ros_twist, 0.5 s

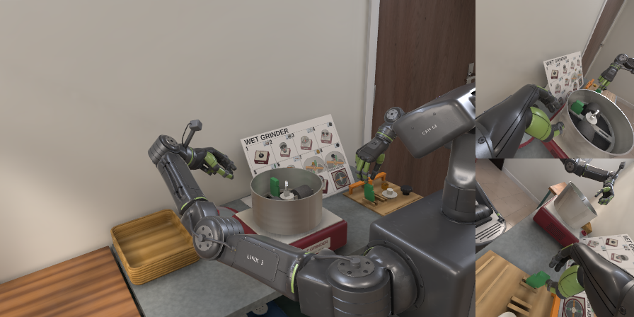R 546 -364 114, 8 6 -99, 0 100 6, 24, tips 15 28 125, 24 66 125, 6 66 125, -10 40 66, -22 39 60. L 618 136 264, -40 -62 -67, -84 54 1, 26, tips 15 -26 124, 24 -67 125, 6 -68 125, -10 -40 66, -21 -39 59. Base. Camera -290 590 748, 81 -43 -40, -50 -86 -8

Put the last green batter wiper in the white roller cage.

right_twist: {linear: {x: -0.002, y: 0.001, z: -0.061}, angular: {x: 0.00, y: 0.00, z: -0.02}}
right_gripper: {position: 0.023}
right_thumb: {thumb_x: 0.000, thumb_y: 0.000, thumb_z: 0.000}
right_index: {index_x: 0.000, index_y: 0.000, index_z: 0.000}
right_middle: {middle_x: 0.000, middle_y: 0.000, middle_z: 0.000}
right_ring: {ring_x: 0.000, ring_y: 0.000, ring_z: 0.000}
right_little: {little_x: 0.000, little_y: 0.000, little_z: 0.000}
left_twist: {linear: {x: 0.000, y: 0.000, z: 0.000}, angular: {x: 0.00, y: 0.00, z: 0.00}}
left_gripper: {position: 0.026}
left_thumb: {thumb_x: 0.000, thumb_y: 0.000, thumb_z: 0.000}
left_index: {index_x: 0.000, index_y: 0.000, index_z: 0.000}
left_middle: {middle_x: 0.000, middle_y: 0.000, middle_z: 0.000}
left_ring: {ring_x: 0.000, ring_y: 0.000, ring_z: 0.000}
left_little: {little_x: 0.000, little_y: 0.000, little_z: 0.000}
cmd_vel: {linear: {x: 0.000, y: 0.000}, angular: {z: 0.000}}
